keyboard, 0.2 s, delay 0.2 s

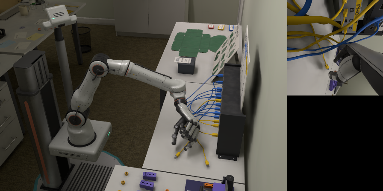R 145 1090 1212, -45 64 -62, 81 0 -59, 26, tips 21 33 176, 22 100 178, 9 62 105, -14 57 94, -30 55 84. Base. Camera 1144, -2 55 83, 100 3 0

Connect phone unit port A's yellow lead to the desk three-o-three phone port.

> a3 f7 s5 e1 x12 thumb 0 2 0 index 0 0 -1
